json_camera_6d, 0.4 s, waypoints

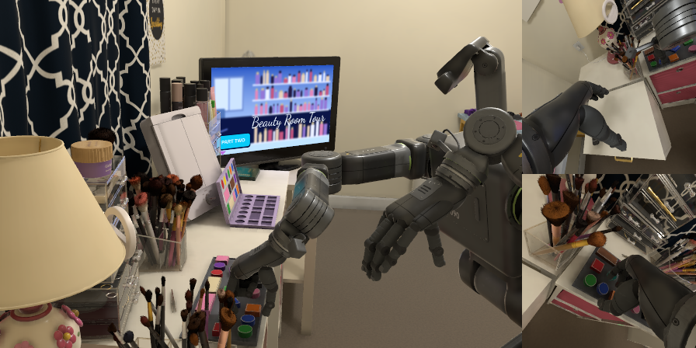R -21 260 1008, -2 96 27, -100 -5 9, 28, tips 15 17 124, 15 76 125, 6 43 75, -10 40 66, -21 39 60. L 217 135 791, -2 96 28, 97 -4 24, 96, tips 15 12 123, 21 -106 124, 4 -106 125, -13 -107 122, -28 -104 102. Camera 568, 3 -96 -28
{"right": {"position": [-0.021, 0.260, 1.008], "rotation": [-0.096, 0.270, -0.958, -0.995, -0.048, 0.087], "gripper": 0.028, "thumb": [0.015, 0.017, 0.124], "index": [0.015, 0.076, 0.125], "middle": [0.006, 0.043, 0.075], "ring": [-0.010, 0.040, 0.066], "little": [-0.021, 0.039, 0.060]}, "left": {"position": [0.217, 0.135, 0.791], "rotation": [-0.240, -0.275, 0.931, 0.970, -0.044, 0.238], "gripper": 0.096, "thumb": [0.015, 0.012, 0.123], "index": [0.021, -0.106, 0.124], "middle": [0.004, -0.106, 0.125], "ring": [-0.013, -0.107, 0.122], "little": [-0.028, -0.104, 0.102]}}

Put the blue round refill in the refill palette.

{"right": {"position": [-0.023, 0.273, 1.014], "rotation": [-0.096, 0.270, -0.958, -0.995, -0.048, 0.087], "gripper": 0.028, "thumb": [0.015, 0.017, 0.124], "index": [0.015, 0.076, 0.125], "middle": [0.006, 0.043, 0.075], "ring": [-0.011, 0.040, 0.066], "little": [-0.021, 0.038, 0.059]}, "left": {"position": [0.217, 0.133, 0.792], "rotation": [-0.240, -0.275, 0.931, 0.971, -0.044, 0.237], "gripper": 0.096, "thumb": [0.015, 0.012, 0.123], "index": [0.021, -0.106, 0.124], "middle": [0.004, -0.106, 0.125], "ring": [-0.013, -0.107, 0.122], "little": [-0.028, -0.104, 0.102]}}
